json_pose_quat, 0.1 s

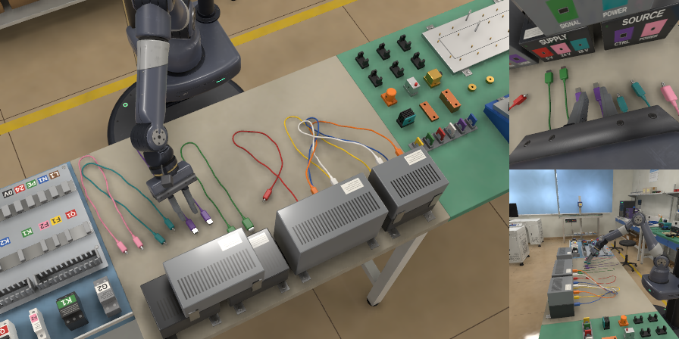R 616 -215 57, 64 9 -77, 13 -99 -1, 25. Base. Camera 1267 -398 1503, -42 24 -88, 46 89 2
{"arm": {"position": [0.616, -0.215, 0.057], "rotation": [0.027, -0.938, -0.062, -0.341], "gripper": 0.025}, "base": [0.000, 0.000, 0.000]}

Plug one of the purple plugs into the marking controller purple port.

{"arm": {"position": [0.621, -0.215, 0.046]}}
